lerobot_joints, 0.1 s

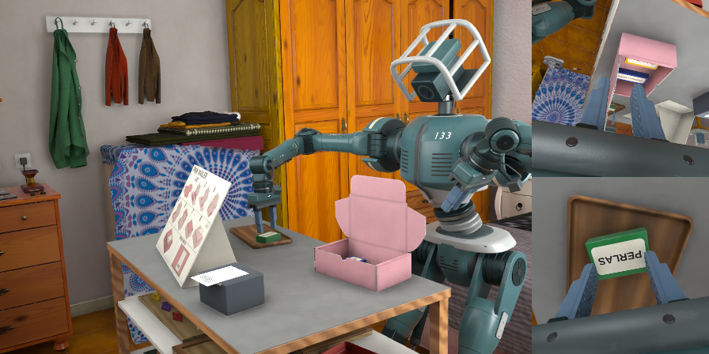R joints 94 82 -103 104 -88 80 -77, 393 -424 50, -1 7 -100, 99 15 0, 52. L joints 135 85 -119 129 -54 74 135, 322 228 211, 3 -58 -82, 100 6 0, 24. Torso joints 368. Base. Camera 1399 977 503, -58 -80 -16, -81 59 -5
{"right_j1.pos": 94.3, "right_j2.pos": 81.9, "right_j3.pos": -103.0, "right_j4.pos": 104.4, "right_j5.pos": -87.7, "right_j6.pos": 80.5, "right_j7.pos": -76.9, "right_grip.pos": 47, "left_j1.pos": 134.6, "left_j2.pos": 85.3, "left_j3.pos": -119.2, "left_j4.pos": 128.6, "left_j5.pos": -53.5, "left_j6.pos": 74.0, "left_j7.pos": 135.3, "left_grip.pos": 22, "t1.pos": 367.6, "forward.pos": 0.0, "left.pos": 0.0, "turn_left.pos": 0.0}

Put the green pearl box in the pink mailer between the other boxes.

{"right_j1.pos": 94.3, "right_j2.pos": 81.9, "right_j3.pos": -103.0, "right_j4.pos": 104.4, "right_j5.pos": -87.7, "right_j6.pos": 80.5, "right_j7.pos": -76.9, "right_grip.pos": 69, "left_j1.pos": 134.6, "left_j2.pos": 85.3, "left_j3.pos": -119.2, "left_j4.pos": 128.6, "left_j5.pos": -53.5, "left_j6.pos": 74.0, "left_j7.pos": 135.3, "left_grip.pos": 22, "t1.pos": 367.6, "forward.pos": 0.0, "left.pos": 0.1, "turn_left.pos": 0.0}
